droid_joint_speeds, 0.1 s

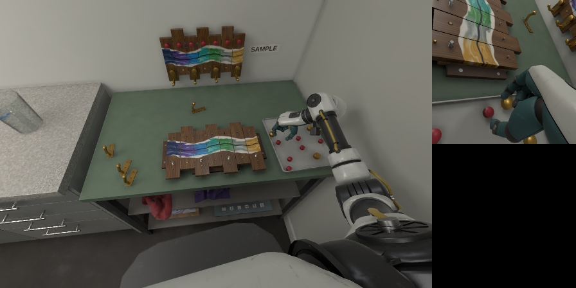R joints 19 39 79 67 -79 -56, 481 -409 56, 0 0 -100, 66 75 1, 22, tips 15 21 124, 15 72 125, 6 43 74, -10 40 66, -22 39 60. Torso joints 441. Base. Head -14 54. Camera 64 -23 685, 57 -14 -81, -24 -97 0

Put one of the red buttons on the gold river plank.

[-0.26, -0.05, 0.19, -0.30, 0.42, 0.63, 0.82, 0.001, 0.012, -0.001, 0.000, -0.016, -0.001, 0.000, 0.000, 0.000, 0.000, 0.000, 0.000, 0.000, 0.000, 0.000, 0.000, 0.000, 0.000, 0.00, 0.00, 0.00]
